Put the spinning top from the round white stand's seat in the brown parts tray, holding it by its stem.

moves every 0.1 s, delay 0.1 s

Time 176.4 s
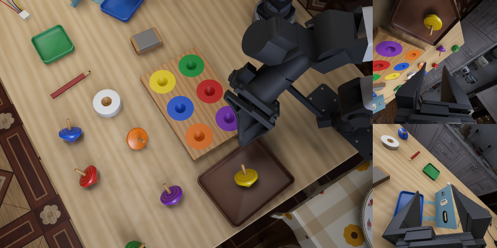C569 R451676410438546437427438527075 L528676307449579464470445422040

hold
hold
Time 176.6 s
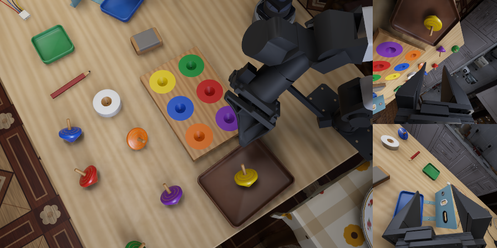C569 R451676410438546437427438527075 L528676307450579464470445422040

hold
hold
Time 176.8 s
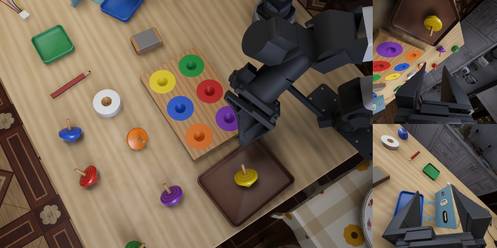C569 R451676410438546437427438527075 L528676307450579464470445422040

hold
hold
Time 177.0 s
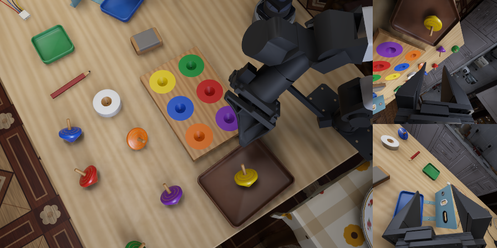C569 R451676410438546437427438527075 L528676307450579464470445422040

hold
hold
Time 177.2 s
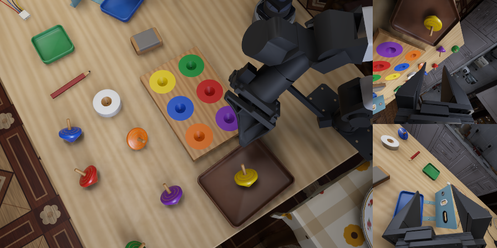C569 R451676410438546437427438527075 L528676307450579464470445422040

done
